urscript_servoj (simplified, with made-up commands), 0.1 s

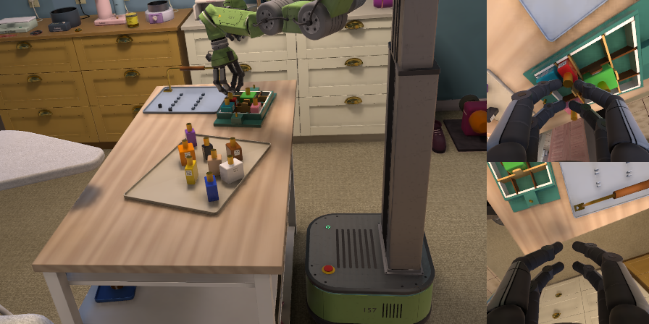R joints 27 -6 83 35 60 -147 53, 483 -402 205, -1 0 -100, 94 -34 -1, 14, tips 18 -15 146, 18 15 147, -18 15 146, -18 -15 146. L joints -39 30 44 16 46 -130 137, 471 -113 99, -19 16 -97, -63 -78 -1, 17, tips 18 16 147, 18 -17 147, -18 -10 144, -18 9 144. Torso joints 730. Base. Camera 136 1559 768, 17 -85 -49, -99 -14 -9
right: servoj([0.4701, -0.1083, 1.4539, 0.6126, 1.0426, -2.5713, 0.9214])
right: rq_move(227)
right: set_thumb([0.018, -0.015, 0.146])
right: set_index([0.018, 0.015, 0.147])
right: set_middle([-0.018, 0.015, 0.146])
right: set_ring([-0.018, -0.015, 0.146])
left: servoj([-0.6769, 0.5160, 0.7594, 0.2772, 0.8095, -2.2650, 2.3874])
left: rq_move(220)
left: set_thumb([0.018, 0.016, 0.147])
left: set_index([0.018, -0.017, 0.147])
left: set_middle([-0.018, -0.010, 0.144])
left: set_ring([-0.018, 0.009, 0.144])
set_torso([0.730])
set_base([0.000, 0.000, 0.0000])

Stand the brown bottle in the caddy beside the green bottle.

right: servoj([0.4693, -0.1131, 1.4415, 0.6254, 1.0330, -2.5598, 0.9127])
right: set_thumb([0.018, -0.014, 0.146])
right: set_middle([-0.018, 0.014, 0.147])
left: servoj([-0.6573, 0.4055, 0.8818, 0.3343, 0.8734, -2.4054, 2.3796])
left: rq_move(193)
left: set_thumb([0.018, 0.024, 0.146])
left: set_index([0.018, -0.023, 0.147])
left: set_middle([-0.018, -0.021, 0.146])
left: set_ring([-0.018, 0.021, 0.146])
set_torso([0.735])
set_base([0.000, 0.000, -0.0002])
